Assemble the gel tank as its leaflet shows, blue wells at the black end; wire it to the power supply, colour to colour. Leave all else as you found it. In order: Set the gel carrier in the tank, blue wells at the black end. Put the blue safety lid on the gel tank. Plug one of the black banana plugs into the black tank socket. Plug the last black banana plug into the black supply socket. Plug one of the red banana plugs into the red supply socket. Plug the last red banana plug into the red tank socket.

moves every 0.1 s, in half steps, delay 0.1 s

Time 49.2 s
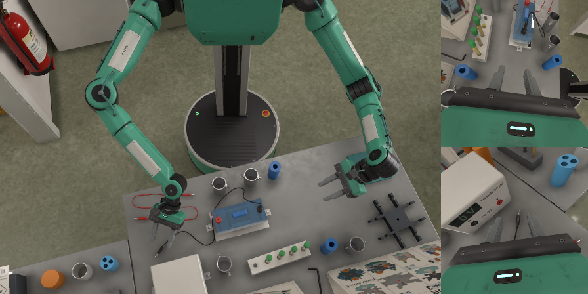C565 R443827316476565428405500532050e399753419 L577796351433572482474500597040e623790448

hold
hold
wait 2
R501498502
hold
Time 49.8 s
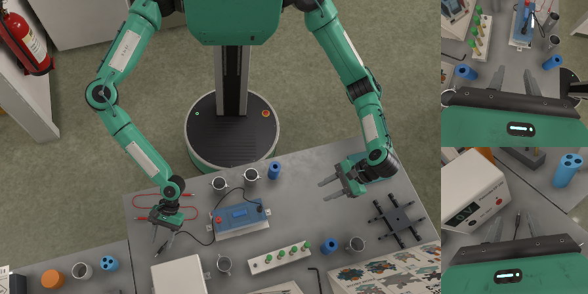C565 R442828315477565427405500530050e398753419 L577796351433572482474500597040e623790448

R501498502
hold
hold
R497506502500508500471
R495512498500518500500
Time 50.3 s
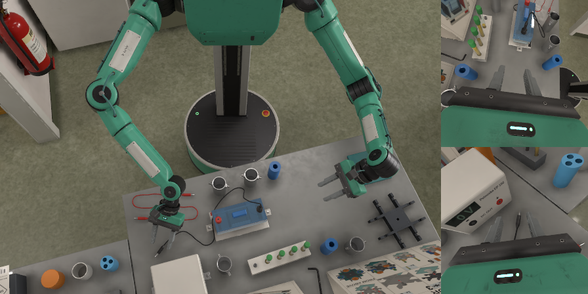C565 R443828315477565427405500530050e399753419 L577796351433572482474500597040e623790448

R493518495498526501500
R492522493497530499500
R494524497499526498500
R493522499500520500500
